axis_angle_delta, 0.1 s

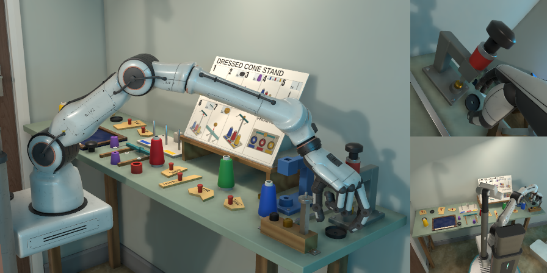R 518 -666 843, -1 1 -100, 32 -95 -1, 68, tips 21 22 176, 33 111 178, 9 111 178, -14 57 94, -30 56 85. Base. Camera -618 -1506 1490, 61 74 -30, 77 -64 0

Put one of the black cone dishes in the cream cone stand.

position: 0.1 0.0 -0.5; gripper: 6.7; thumb: 0.0 0.0 0.0; index: 0.0 0.0 0.0; middle: 0.0 0.0 0.0; ring: 0.0 0.0 0.0; little: 0.1 0.0 0.0
